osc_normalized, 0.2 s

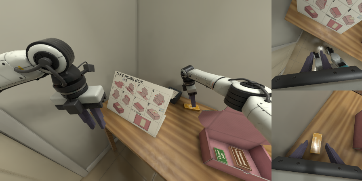R 569 -511 72, -16 -39 -91, -93 38 0, 77. L 367 100 241, -2 -9 -100, -17 -98 9, 30. Camera 155 -13 559, 78 -12 -62, -16 -99 0

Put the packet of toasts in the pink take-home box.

[-0.002, -0.006, -0.204, -0.003, 0.004, -0.016, -0.15, 0.000, 0.000, 0.000, 0.000, 0.000, 0.000, 0.54]
